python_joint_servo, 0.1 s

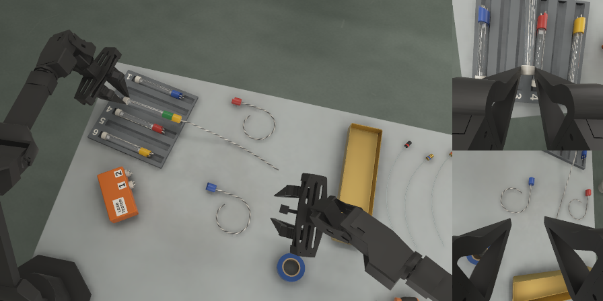R joints 57 16 90 8 40 138, 338 -3 972, 23 52 -82, 96 1 28, 44. L joints -3 38 67 25 83 71, 563 413 888, -9 -43 -90, -98 18 1, 17. Camera 130 64 1785, 36 7 -93, 19 -98 0
right.servo_j([1.002, 0.278, 1.567, 0.135, 0.698, 2.401])
right.gripper.move(0.044)
left.servo_j([-0.058, 0.661, 1.167, 0.438, 1.448, 1.245])
left.gripper.move(0.017)

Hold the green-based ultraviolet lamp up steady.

right.servo_j([1.042, 0.399, 1.442, -0.071, 0.657, 2.576])
left.servo_j([0.020, 0.562, 1.337, 0.451, 1.352, 1.305])
left.gripper.move(0.007)
